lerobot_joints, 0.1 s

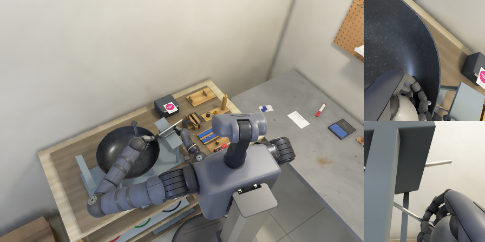R joints 21 12 -67 82 -96 -46 151, 540 91 110, 72 62 -30, 54 -25 80, 0, tips 18 41 106, 19 55 107, 7 45 63, -11 43 56, -22 42 51. L joints 22 65 -35 125 53 -58 131, 488 205 176, 29 -82 -49, -50 -57 66, 0, tips 18 -40 104, 19 -52 108, 7 -45 63, -10 -42 56, -22 -41 51. Torso joints 729. Base. Camera -417 386 1478, 58 -22 -78, -33 -94 2
{"right_j1.pos": 21.2, "right_j2.pos": 12.2, "right_j3.pos": -67.2, "right_j4.pos": 81.8, "right_j5.pos": -96.2, "right_j6.pos": -46.3, "right_j7.pos": 151.2, "right_grip.pos": 0, "right_thumb_x.pos": 17.9, "right_thumb_y.pos": 40.8, "right_thumb_z.pos": 105.6, "right_index_x.pos": 18.7, "right_index_y.pos": 55.4, "right_index_z.pos": 107.4, "right_middle_x.pos": 6.9, "right_middle_y.pos": 44.9, "right_middle_z.pos": 62.9, "right_ring_x.pos": -10.5, "right_ring_y.pos": 43.1, "right_ring_z.pos": 56.3, "right_little_x.pos": -22.1, "right_little_y.pos": 42.0, "right_little_z.pos": 51.2, "left_j1.pos": 21.8, "left_j2.pos": 65.1, "left_j3.pos": -35.4, "left_j4.pos": 125.4, "left_j5.pos": 53.0, "left_j6.pos": -57.5, "left_j7.pos": 130.6, "left_grip.pos": 0, "left_thumb_x.pos": 17.9, "left_thumb_y.pos": -40.3, "left_thumb_z.pos": 103.7, "left_index_x.pos": 19.3, "left_index_y.pos": -52.1, "left_index_z.pos": 107.5, "left_middle_x.pos": 6.8, "left_middle_y.pos": -44.9, "left_middle_z.pos": 63.0, "left_ring_x.pos": -9.9, "left_ring_y.pos": -42.5, "left_ring_z.pos": 56.0, "left_little_x.pos": -21.8, "left_little_y.pos": -41.4, "left_little_z.pos": 51.4, "t1.pos": 728.8, "forward.pos": 0.0, "left.pos": 0.0, "turn_left.pos": 0.0}

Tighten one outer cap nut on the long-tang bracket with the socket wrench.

{"right_j1.pos": 21.2, "right_j2.pos": 12.2, "right_j3.pos": -67.2, "right_j4.pos": 81.9, "right_j5.pos": -96.2, "right_j6.pos": -46.3, "right_j7.pos": 151.1, "right_grip.pos": 0, "right_thumb_x.pos": 21.9, "right_thumb_y.pos": 64.5, "right_thumb_z.pos": 87.7, "right_index_x.pos": 28.0, "right_index_y.pos": 24.9, "right_index_z.pos": 75.3, "right_middle_x.pos": 6.9, "right_middle_y.pos": 44.9, "right_middle_z.pos": 62.9, "right_ring_x.pos": -9.9, "right_ring_y.pos": 42.5, "right_ring_z.pos": 55.8, "right_little_x.pos": -21.7, "right_little_y.pos": 42.1, "right_little_z.pos": 51.2, "left_j1.pos": 21.7, "left_j2.pos": 65.1, "left_j3.pos": -35.4, "left_j4.pos": 125.5, "left_j5.pos": 52.9, "left_j6.pos": -57.6, "left_j7.pos": 130.9, "left_grip.pos": 0, "left_thumb_x.pos": 17.9, "left_thumb_y.pos": -43.2, "left_thumb_z.pos": 103.3, "left_index_x.pos": 20.3, "left_index_y.pos": -47.3, "left_index_z.pos": 104.4, "left_middle_x.pos": 6.8, "left_middle_y.pos": -45.0, "left_middle_z.pos": 63.0, "left_ring_x.pos": -10.0, "left_ring_y.pos": -42.7, "left_ring_z.pos": 55.7, "left_little_x.pos": -20.9, "left_little_y.pos": -40.5, "left_little_z.pos": 52.1, "t1.pos": 728.9, "forward.pos": 0.0, "left.pos": 0.0, "turn_left.pos": 0.0}
